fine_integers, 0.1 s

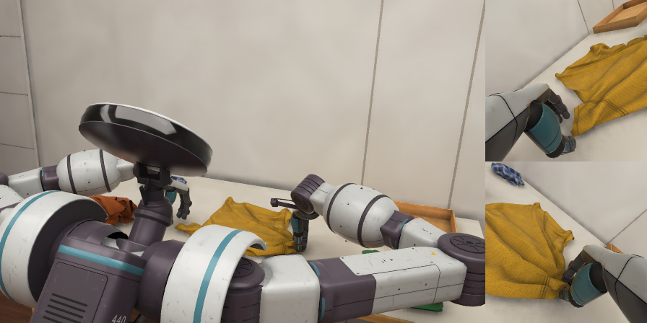R 753 -151 825, 1 0 -100, 97 25 1, 0, tips 23 47 154, 31 68 154, 6 63 155. L 722 284 843, 0 -1 -100, -98 18 -1, 41, tips 22 -27 154, 30 -88 155, 6 -88 154. Base. Camera -482 -473 1487, 88 37 -30, 40 -92 3
75297,-15068,82515,19249,24737,162,0,2289,4688,15392,3087,6829,15446,593,6297,15486,72187,28363,84339,-20078,24162,-108,4075,2151,-2713,15354,2950,-8832,15485,561,-8825,15429,0,0,0

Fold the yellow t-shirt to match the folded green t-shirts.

75342,-15121,82141,19269,24742,93,0,2394,7008,14503,2957,5440,14878,636,5557,15121,72019,27259,84139,-20077,24165,-92,4058,2150,-2726,15355,3025,-8907,15457,543,-8829,15392,0,2,-3
